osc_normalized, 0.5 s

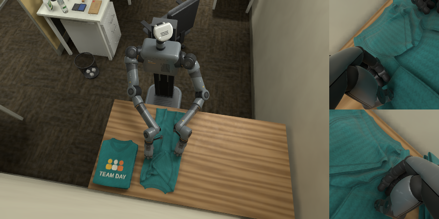R 741 38 20, 0 0 -100, 100 3 0, 16, tips 17 31 123, 25 63 125, 6 64 124, -14 59 121. L 681 240 19, 1 0 -100, -98 20 -1, 14, tips 17 -32 123, 25 -63 124, 6 -62 124, -14 -58 121. Base. Camera 1033 199 1557, -41 -7 -91, -17 99 0

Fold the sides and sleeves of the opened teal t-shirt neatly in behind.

[0.048, -0.002, -0.003, -0.002, -0.027, 0.018, 0.66, 0.000, 0.000, 0.000, 0.000, 0.000, 0.000, 0.000, 0.000, 0.000, 0.000, 0.000, 0.000, 0.000, 0.000, 0.000, 0.000, 0.000, 0.000, 0.67, 0.000, 0.000, 0.000, 0.000, 0.000, 0.000, 0.000, 0.000, 0.000, 0.000, 0.000, 0.000, 0.000, 0.000, 0.000]
